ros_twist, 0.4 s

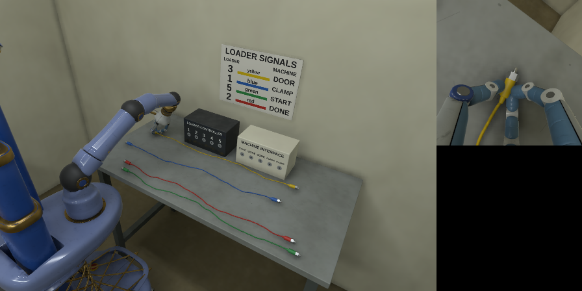R 633 132 14, -13 47 -87, 99 11 -8, 8, tips 0 -15 145, 5 8 142, -6 9 143. Base. Camera -392 -905 874, 71 43 -55, 54 -84 3

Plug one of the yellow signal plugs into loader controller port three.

twist: {linear: {x: -0.002, y: -0.001, z: 0.059}, angular: {x: 0.00, y: 0.00, z: 0.00}}
gripper: {position: 0.010}
thumb: {thumb_x: 0.000, thumb_y: -0.003, thumb_z: 0.005}
index: {index_x: 0.011, index_y: -0.002, index_z: 0.009}
middle: {middle_x: -0.008, middle_y: -0.001, middle_z: 0.010}
cmd_vel: {linear: {x: 0.000, y: 0.000}, angular: {z: 0.000}}
